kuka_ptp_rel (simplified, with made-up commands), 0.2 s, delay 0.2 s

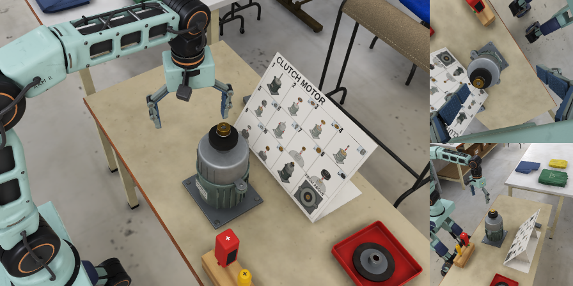R joints -11 6 -4 94 1 80 118, 446 55 389, 0 0 -100, -93 36 0, 138. Torso joints 307. Base. Camera 140 -520 1130, 33 52 -79, 84 -54 0

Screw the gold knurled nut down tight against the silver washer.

END
